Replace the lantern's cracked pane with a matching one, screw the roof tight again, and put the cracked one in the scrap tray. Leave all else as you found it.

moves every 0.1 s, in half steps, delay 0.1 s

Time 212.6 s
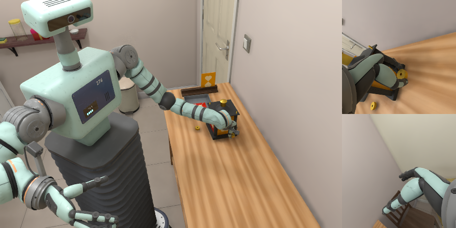C539 R464608317590526535537499407081t513490603i518589604m503590605e353635324 L567728482509600498447503415021t513477604i520443605m506444604e485683499

L498394504495478482500
L499394502495476484500e503498470
L503396504493476488500
L504394504494476490500
L507394504494474495500
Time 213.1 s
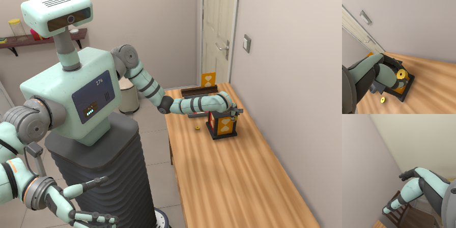C539 R464608317590526535536499407081t513490603i518589604m503590605e353635324 L567700483525597496467505406021t513477604i520443605m506444604e483684492

L509396504494474499500
L513402506496476503500e548448443
L520414510497478505500
L527446513496482507500
L533482519498486508500
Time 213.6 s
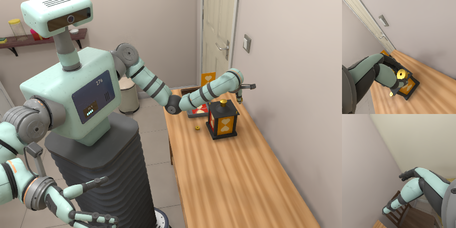C539 R464608317590526535536499407081t513490603i518589604m503590605e353635324 L571674484524597497489500401021t513477604i520443605m506444604e494672476

L539522530500486509500
L535554542500482513500
L515568554498480517500
L495572564500480518500
L482572563500482518500
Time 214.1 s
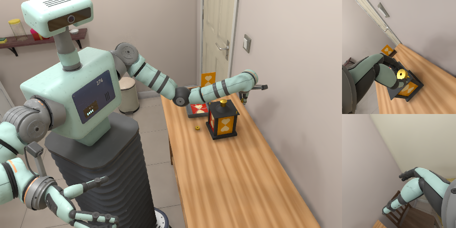C539 R464608317590526535537499407081t513490603i518589604m503590605e353635324 L578686495511599500506499400021t513477604i520443605m506444604e503663479

L477570551499486515500e501508534
L481552533500490509500
L492534516500494504500
L497518505499496502500
L497506501
